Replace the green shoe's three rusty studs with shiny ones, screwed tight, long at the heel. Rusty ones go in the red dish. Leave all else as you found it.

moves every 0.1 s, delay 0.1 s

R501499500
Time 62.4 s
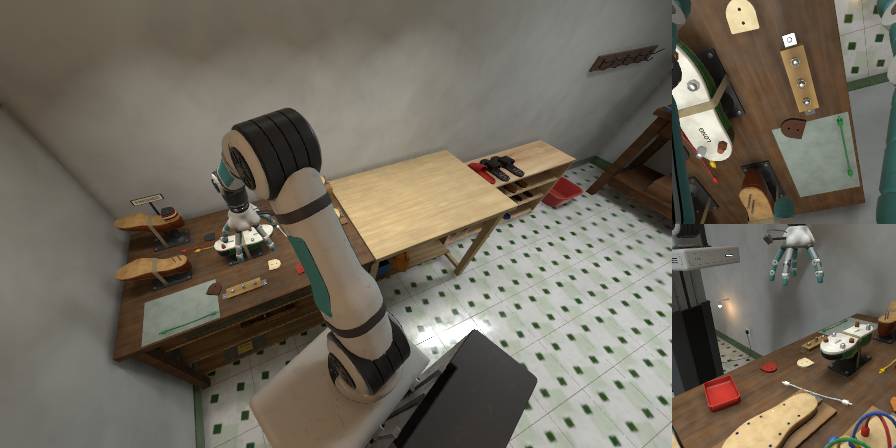C549 R425673384500600500426500433158t500410647i585472647m553573647r447573647l415472647e478550321

B504498500
B513495500
R501500501 B523491500
B529489500
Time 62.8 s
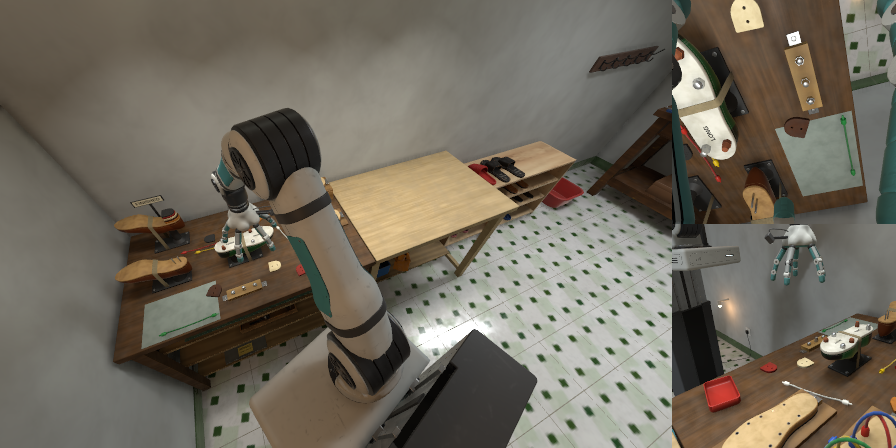C549 R425673385500600500426500432158t500410647i585472647m553573647r447573647l415472647e477550323

B526489500
B515493500
hold
hold
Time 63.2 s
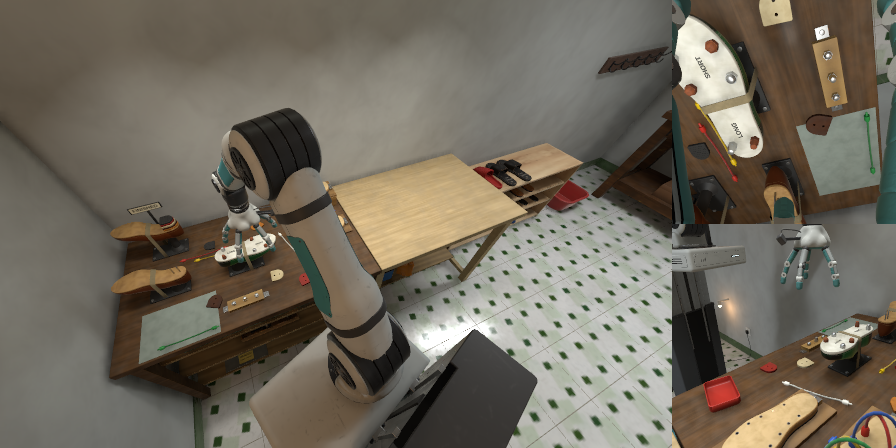C549 R426673383500600500426500433158t500410647i585472647m553573647r447573647l415472647e479549319

hold
hold
hold
hold
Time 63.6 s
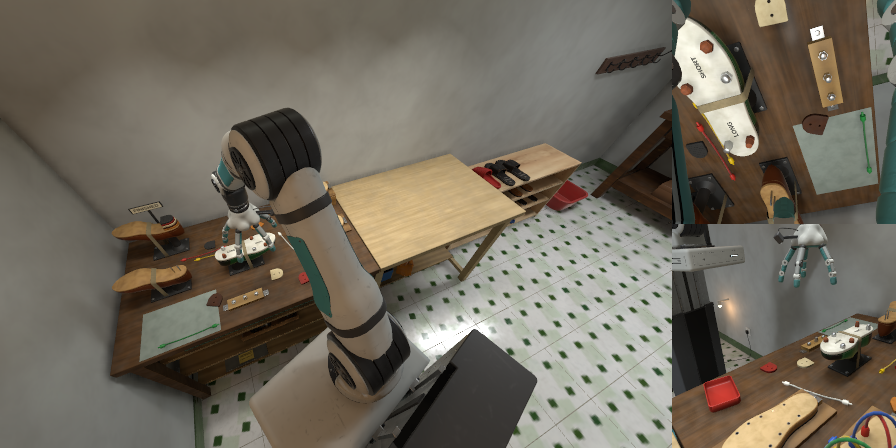C549 R425673384500600500426500433158t500410647i585472647m553573647r447573647l415472647e478550321

hold
hold
hold
hold
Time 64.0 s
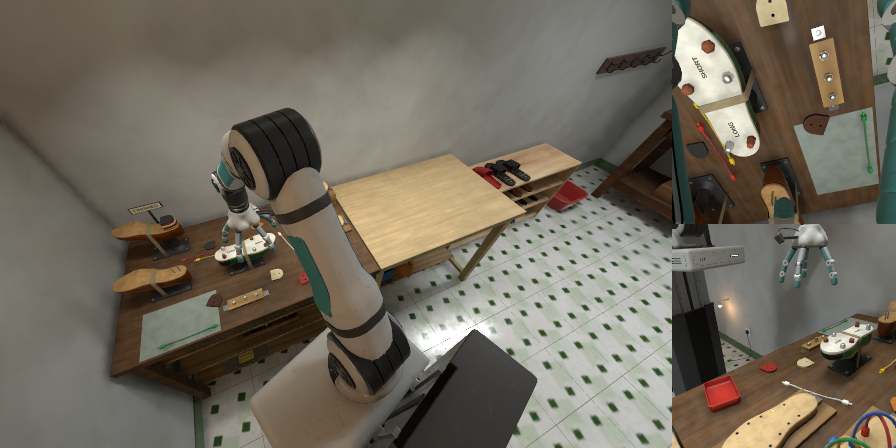C549 R425673384500600500426500433158t500410647i585472647m553573647r447573647l415472647e478550321

R501501503500519500500t500503500i497501500m498497500r502497500l503501500
R501504505500538500500t500507500i493502500m496494500r504494500l507502500
R501506507500545500500t500510500i491503500m494492500r506492500l509503500
R501507510500545501500t500510500i490503500m494492500r506492500l510503500
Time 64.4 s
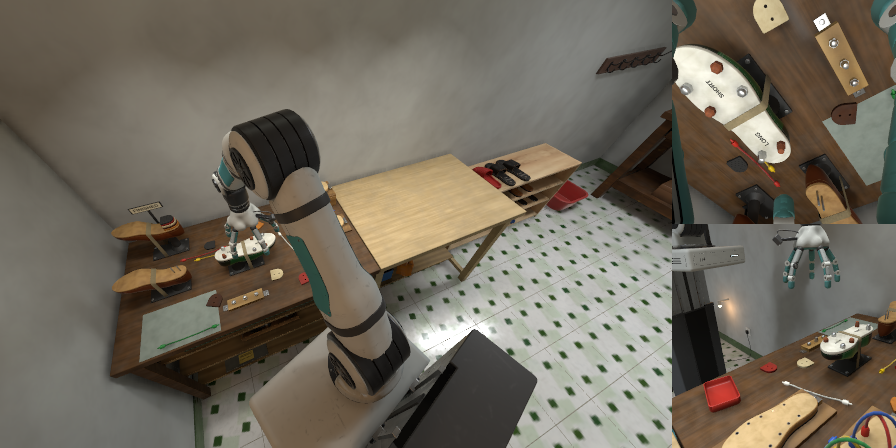C549 R425675386500600500404500473149t500417647i579474647m549567647r451567647l421474647e477551323

R501509512500545501500t500509500i490503500m494492500r506492500l510503500
R501510513500546500500t500506500i490503500m494492500r506492500l510503500
R500512514500546500500t500505500i490504500m494491500r506491500l510504500
R500512516500546500500t500505500i490504500m494491500r506491500l510504500
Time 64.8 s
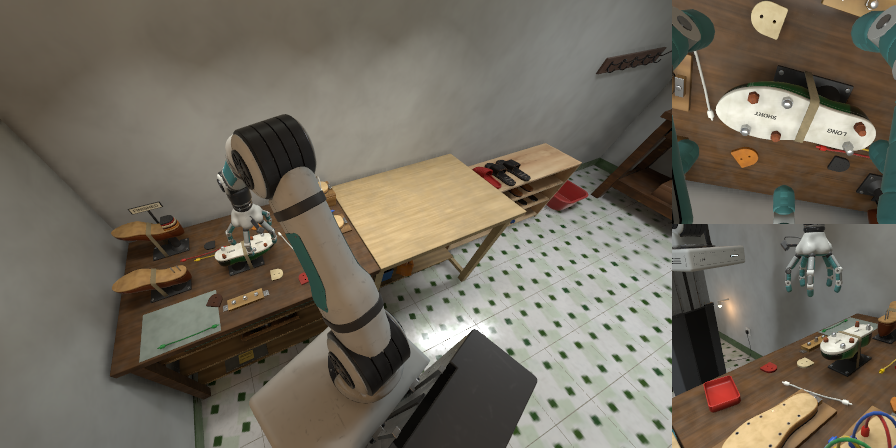C549 R424680392500600500409500542126t500427647i566478647m541557647r459557647l434478647e475556328

R500512516500546500500t500507500i490504500m494491500r506491500l510504500
R501513516501545500500t500508500i489503500m493491500r507491500l511503500
R501512516501545500500t500508500i489503500m493491500r507491500l511503500
R500511515500546500500t500508500i489503500m493491500r507491500l511503500
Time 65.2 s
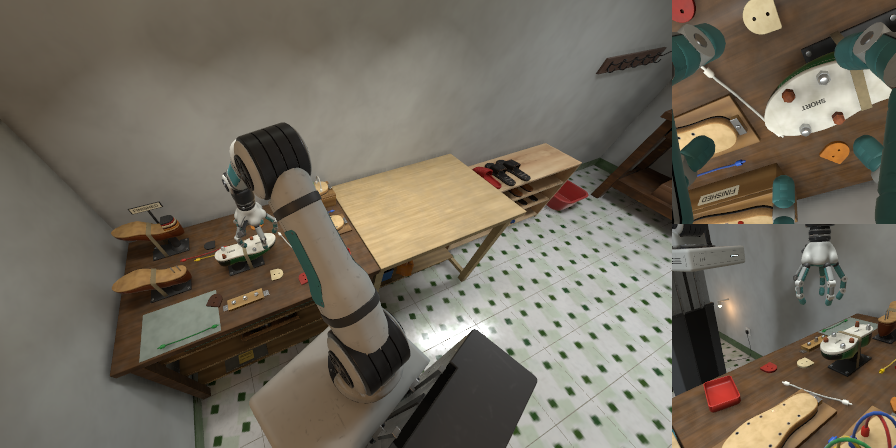C549 R424686399500600500457500591102t500436647i554482647m533546647r467546647l446482647e473562334

R500510513500546501500t500509500i489504500m493491500r507491500l511504500
R501510511500545501500t500509500i489504500m493491500r507491500l511504500
R501508510500545500500t500509500i489504500m493490500r507490500l511504500
R500507510501545500500t500509500i489504500m493490500r507490500l511504500
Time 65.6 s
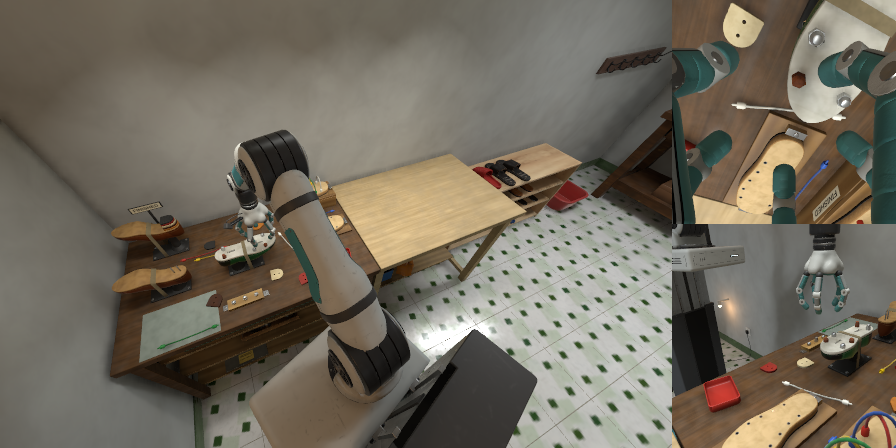C549 R424690405500600499526501597077t500447647i541487647m525535647r475535647l459487647e472567338

R500506508501544500500t500510500i489503500m493490500r507490500l511504500
R501505507500543500500t500511500i488503500m493490500r507490500l512504500
R501504505500535500500t500511499i492502499m496495499r504495499l506502499
R501503504500525500500t500511499i494502499m496495499r504495499l506502499
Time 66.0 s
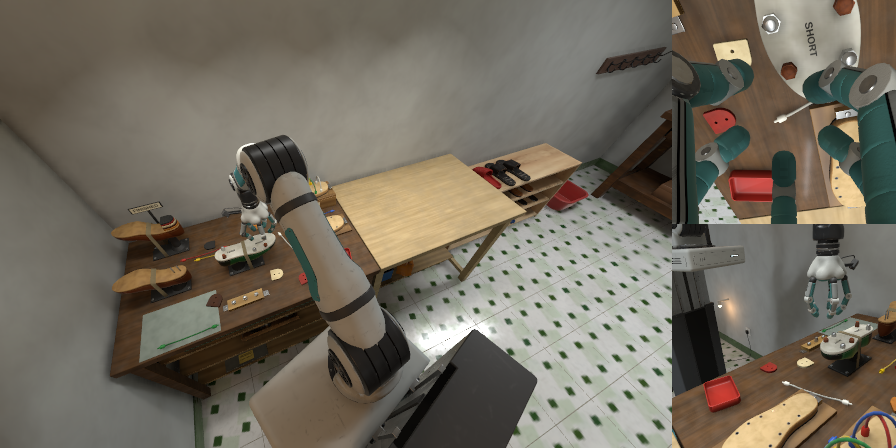C549 R424693408500600500578500563051t500460647i529490647m518525647r482524647l471491647e471570340

R501501502500513500500t500511500i496502500m497496500r503496500l505501500
R501500500500504500500t500511500i497501500m498497500r502497500l504501500
Rt500508497i486505494m492489494r508489494l513504494
Rt500501500i499500500m500499500r501499500l501500500
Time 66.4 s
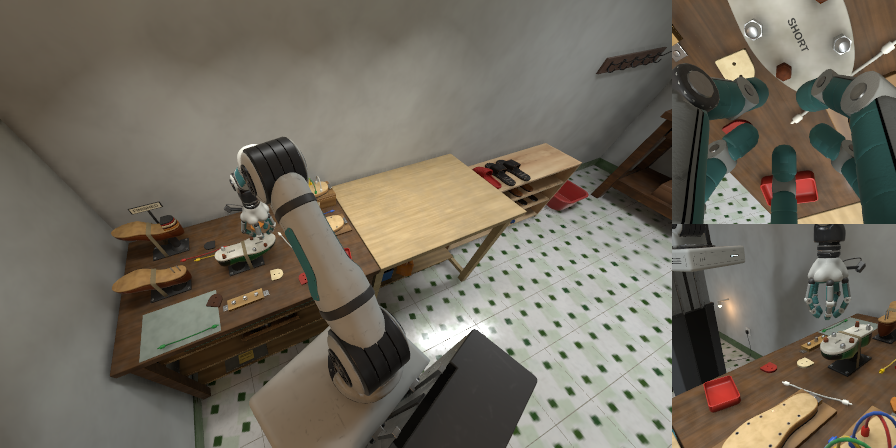C549 R423694409500600500585500553033t500473646i522493646m514519646r486519646l478493646e471571341

Rt500501501m501501501r499501501
Rt500507497i492502496m495493496r505493496l508503496
R501498500t500520490i476508485m485479485r515479485l525508485
R502498499t500500501i503499501m502503501r498503501l497499501
